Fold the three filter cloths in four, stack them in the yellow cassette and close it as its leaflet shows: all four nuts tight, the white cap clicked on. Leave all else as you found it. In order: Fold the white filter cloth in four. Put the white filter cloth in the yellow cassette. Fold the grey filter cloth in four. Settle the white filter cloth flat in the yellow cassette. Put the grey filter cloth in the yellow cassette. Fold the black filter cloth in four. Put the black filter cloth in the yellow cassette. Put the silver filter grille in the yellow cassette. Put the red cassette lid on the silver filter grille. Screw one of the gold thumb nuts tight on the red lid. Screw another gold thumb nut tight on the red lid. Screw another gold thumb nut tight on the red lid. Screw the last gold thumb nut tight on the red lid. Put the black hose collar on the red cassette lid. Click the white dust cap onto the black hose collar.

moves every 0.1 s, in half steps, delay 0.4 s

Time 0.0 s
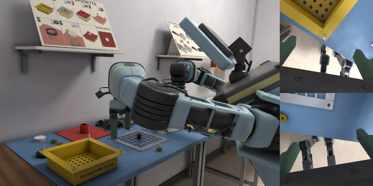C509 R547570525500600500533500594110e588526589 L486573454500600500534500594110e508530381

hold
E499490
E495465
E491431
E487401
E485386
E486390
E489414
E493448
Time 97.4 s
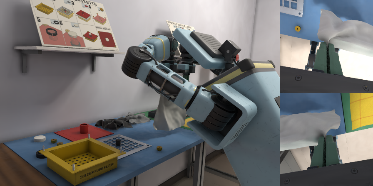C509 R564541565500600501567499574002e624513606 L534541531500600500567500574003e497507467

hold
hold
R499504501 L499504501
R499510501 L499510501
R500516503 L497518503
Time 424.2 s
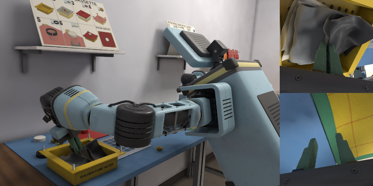C509 R573585587500600500573500568035e639537626 L446590448527592529562460568004e497545390

L489512488494500505500
L493510493496500504500
L495508494497500503500
hold
L499502499
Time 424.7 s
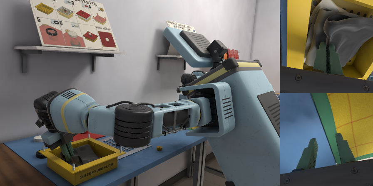C509 R573585587500600500573500568035e639537626 L442594443522594524564467570004e497545391

hold
hold
L501498501500500500510
L503498503500500500509
L503498503
L503498503500500500503
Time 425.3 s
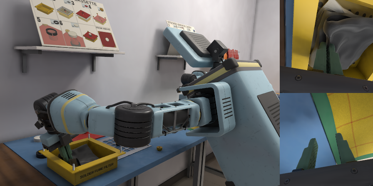C509 R573585587500600500573500568035e639537626 L441596442521595523564469570004e497545391

L503498503
L503498503
hold
L501500501
hold
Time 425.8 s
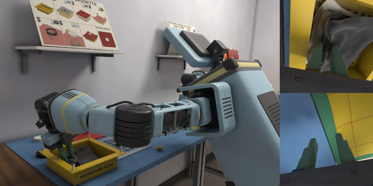C509 R573585587500600500573500568035e639537626 L442595443521595523564469570016e497545391

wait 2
L499494499
L497488497
L496482496
L496480496499500501503
L495478494496500504500
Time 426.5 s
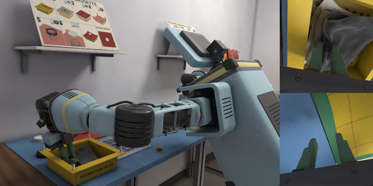C509 R573585587500600500573500568035e639537626 L442595443521595523564469570016e497545391

L495476494491500508500
L496476493490500509500
L497478494488500511504
L503478497488500511500
L508478503490500509504
